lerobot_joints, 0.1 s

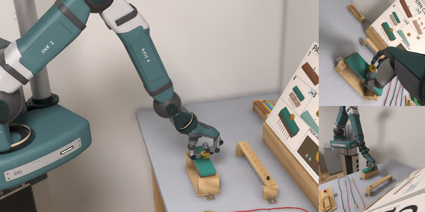R joints -66 43 117 -17 0, 262 489 77, 0 0 -100, 41 91 0, 16, tips 15 26 107, 21 68 108, 6 45 69. Torso joints 751. Base. Camera 1064 -380 837, -67 59 -44, 68 73 -6
{"j1.pos": -65.9, "j2.pos": 43.2, "j3.pos": 116.8, "j4.pos": -17.0, "j5.pos": -0.1, "grip.pos": 16, "thumb_x.pos": 15.3, "thumb_y.pos": 25.8, "thumb_z.pos": 106.9, "index_x.pos": 21.1, "index_y.pos": 68.5, "index_z.pos": 107.9, "middle_x.pos": 6.4, "middle_y.pos": 44.7, "middle_z.pos": 69.3, "t1.pos": 750.8, "forward.pos": 0.0, "left.pos": 0.0, "turn_left.pos": 0.0}

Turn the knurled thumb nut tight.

{"j1.pos": -65.9, "j2.pos": 43.2, "j3.pos": 116.8, "j4.pos": -17.0, "j5.pos": -0.1, "grip.pos": 11, "thumb_x.pos": 2.3, "thumb_y.pos": 28.8, "thumb_z.pos": 106.9, "index_x.pos": 32.1, "index_y.pos": 63.5, "index_z.pos": 107.9, "middle_x.pos": 6.4, "middle_y.pos": 44.7, "middle_z.pos": 68.5, "t1.pos": 750.8, "forward.pos": -0.2, "left.pos": 0.0, "turn_left.pos": 0.0}
